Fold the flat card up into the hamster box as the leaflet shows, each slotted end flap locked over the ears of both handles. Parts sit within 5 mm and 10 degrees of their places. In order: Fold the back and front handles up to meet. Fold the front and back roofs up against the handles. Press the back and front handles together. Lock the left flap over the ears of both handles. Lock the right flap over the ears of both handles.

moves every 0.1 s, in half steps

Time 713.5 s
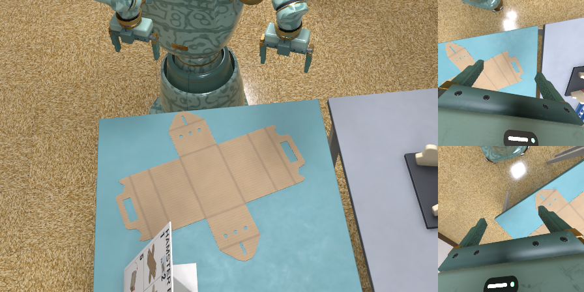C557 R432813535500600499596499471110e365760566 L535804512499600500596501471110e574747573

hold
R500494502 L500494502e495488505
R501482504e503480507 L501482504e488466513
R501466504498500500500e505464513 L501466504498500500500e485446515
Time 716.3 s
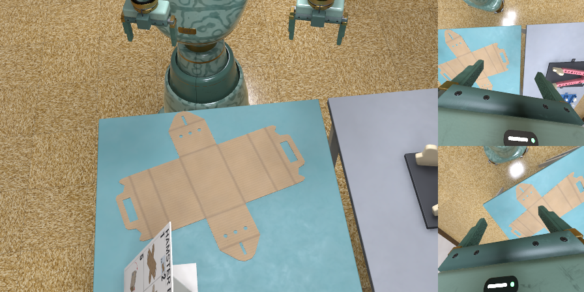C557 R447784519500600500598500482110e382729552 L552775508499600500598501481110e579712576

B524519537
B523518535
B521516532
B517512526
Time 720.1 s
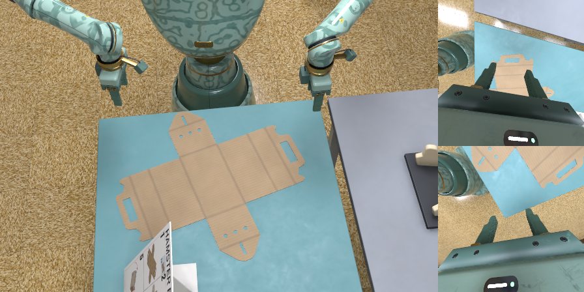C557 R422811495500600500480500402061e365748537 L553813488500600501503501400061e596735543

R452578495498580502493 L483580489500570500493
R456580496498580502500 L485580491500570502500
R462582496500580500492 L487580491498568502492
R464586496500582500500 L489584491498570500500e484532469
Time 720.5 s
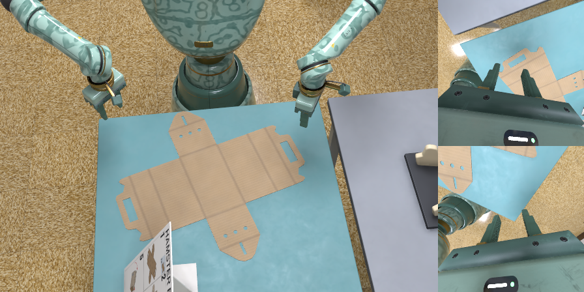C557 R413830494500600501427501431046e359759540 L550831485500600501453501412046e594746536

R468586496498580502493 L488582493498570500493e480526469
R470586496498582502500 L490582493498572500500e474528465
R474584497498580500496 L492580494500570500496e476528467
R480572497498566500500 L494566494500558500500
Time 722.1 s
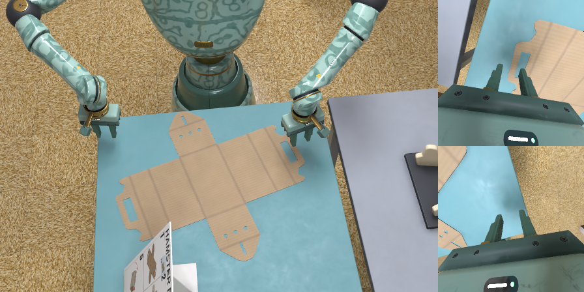C557 R405855492500600500400500505035e358775542 L548855483500600500407500462035e587756526

hold
hold
L494514500e492504492
L490530503e477498483
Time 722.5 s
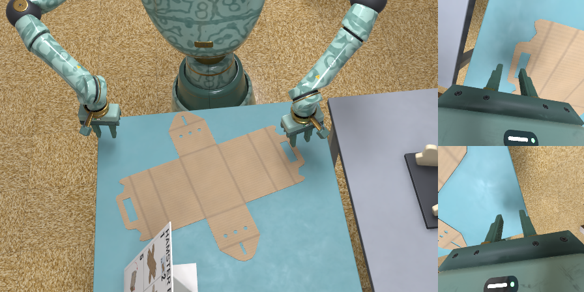C557 R405855492500600500400500505035e358775542 L547856483500600500407500462035e586756525

L488540503e465496476
L488542503e454490472
L492534502e461496476
L498520500498498500500e477496487
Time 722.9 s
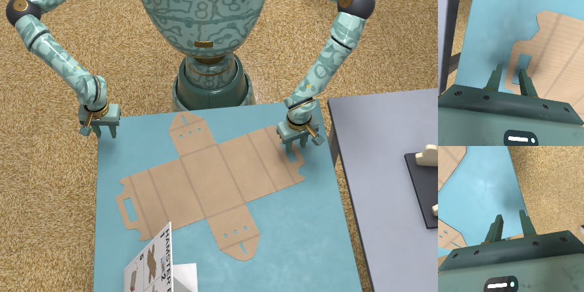C557 R405855492500600500400500505035e358775542 L545865484500600500407500462035e578755519

L502510500e486496493
L502506500e492496496
L500502502e496498498
Le500500500
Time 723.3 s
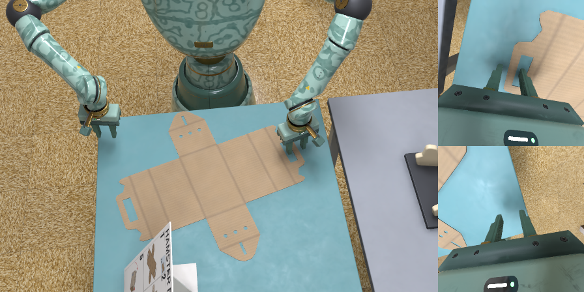C557 R405855492500600500400500505035e358776542 L545866484500600500408500461035e575755518

hold
L500500500500500500474
hold
hold
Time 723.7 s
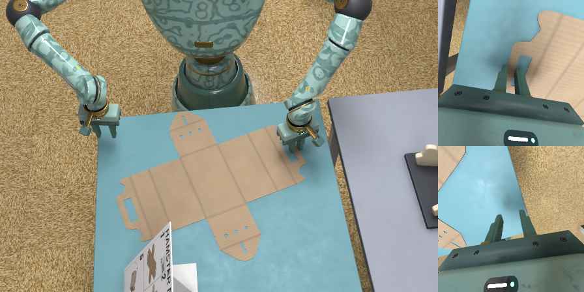C557 R405855492500600500400500505035e358775542 L545866484500600500408500462016e575755518

hold
L500498504500502500500
L501492510502508496500
L501486518504516492500e500490502
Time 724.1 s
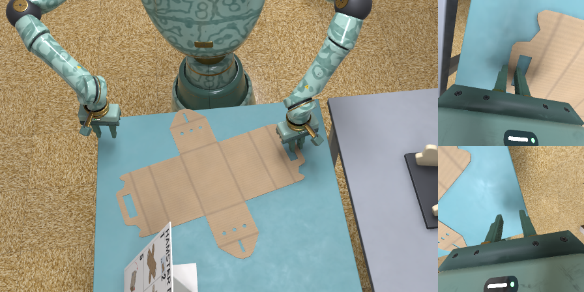C557 R405855492500600500400500505035e358775542 L545866485501600500407501464016e575754518

L499488524504526494500e517500509
L497496522502534498500e523510511
L497500510500538500500e512508505
L494500496500536500497e494500496
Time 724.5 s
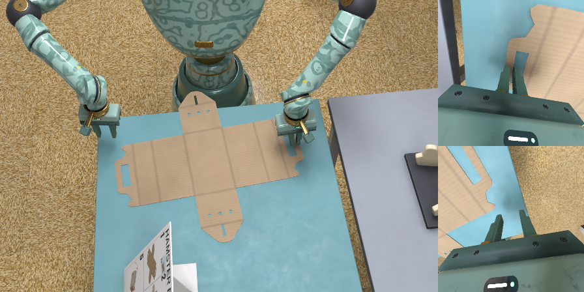C557 R405855492500600500400500505035e358775542 L544864488504600500401504491008e578755520

L491498484500530498500
L495496488500514498506
hold
hold
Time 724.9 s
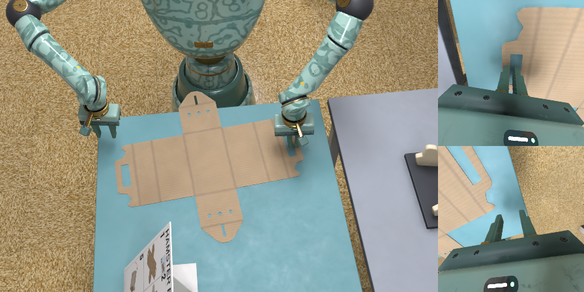C557 R405855492500600500400500505035e358775542 L544864486505600500400505500009e576755519

L500500500500500500525
hold
L500498502500500500486
L504498504500494502500
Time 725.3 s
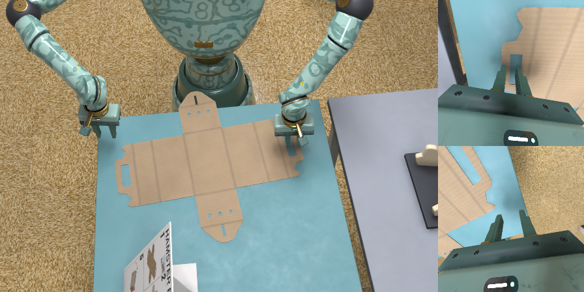C557 R405855492500600500400500505035e358775542 L544864486505600500400505500020e576755519

L508498504498484504514
L510498501498478506500
L512498501500478508500
L510506501500484506500
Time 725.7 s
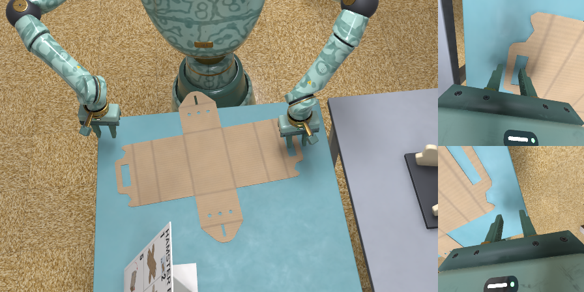C557 R405855492500600500400500505035e358775542 L546864487500600500401500485034e580755521

L504514502e496506496
L500514502e488500493
L498508502e488500493
L500504500e494500496
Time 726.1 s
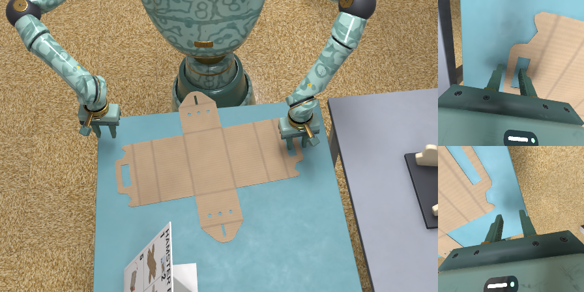C557 R405855492500600500400500505035e358775542 L546866487500600500401500484034e578755520

hold
hold
L502502502500500500475
hold
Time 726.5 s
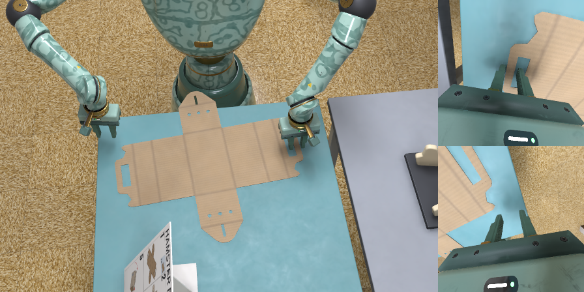C557 R405855492500600500400500505035e358775542 L546867487499600500401499484016e578755520

hold
hold
L502502502500500498500
L500496502500502494500
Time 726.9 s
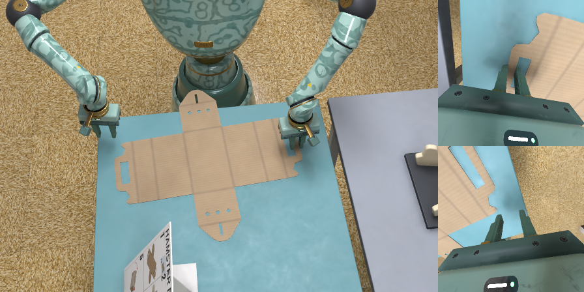C557 R405855492500600500400500505035e358775542 L546866487500600500401500484016e578755520

L500488504501506490500e492494496
L496486504502512492500e504502502
L492492502500518498500e504502502
L492498498500518500500
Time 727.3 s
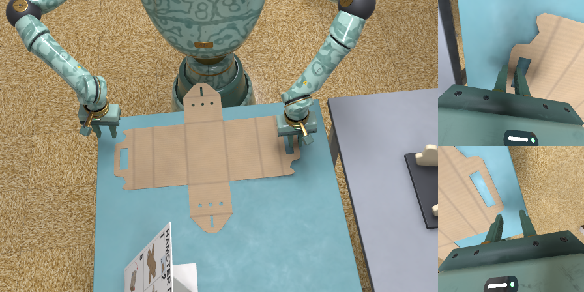C557 R405855492500600500400500505035e358776542 L545865487504600500400504494016e578755519

L492498492500518500500
L493498488500516498500
L495496488500510496500e481494491
L498496492
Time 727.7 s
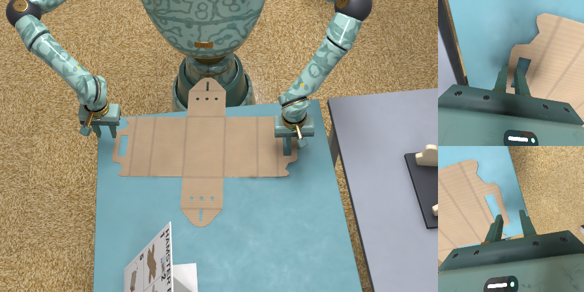C557 R405855492500600500400500505035e358776542 L544864485506600500400506503016e575755518

L500498496500502498500
hold
hold
hold
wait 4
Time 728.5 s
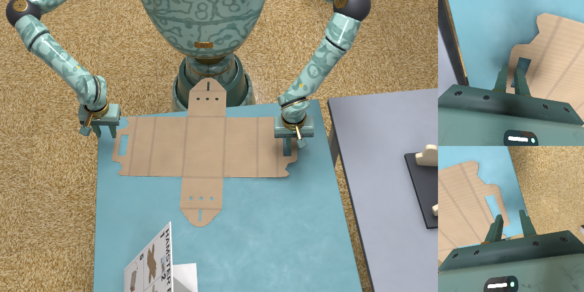C557 R405855492500600500400500505035e358776542 L544864485507600500400507504016e575755518

R510516499
R520534497
R528546495
R528546495
